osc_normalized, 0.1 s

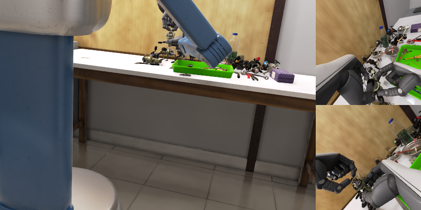R 901 -222 892, 51 85 -11, 85 -52 -9, 23, tips 21 43 176, 33 87 178, 9 88 177, -15 61 79, -31 59 72. L 918 -208 954, -13 -5 -99, -88 47 9, 5, tips 25 -46 155, 25 -82 157, 9 -62 96, -14 -59 85, -30 -57 77. Camera -987 -666 1040, 93 24 -28, 27 -96 8

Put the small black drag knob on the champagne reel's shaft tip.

[0.000, 0.000, 0.000, 0.000, 0.000, 0.000, 0.89, 0.000, 0.000, 0.000, 0.000, 0.000, 0.000, 0.000, 0.000, 0.000, 0.000, 0.000, 0.000, 0.000, 0.000, 0.000, 0.002, -0.003, 0.000, 0.000, 0.000, 0.000, 1.00, 0.000, 0.000, 0.000, 0.000, 0.000, 0.000, 0.000, 0.000, 0.000, 0.000, 0.000, 0.000, 0.000, 0.000, 0.000]
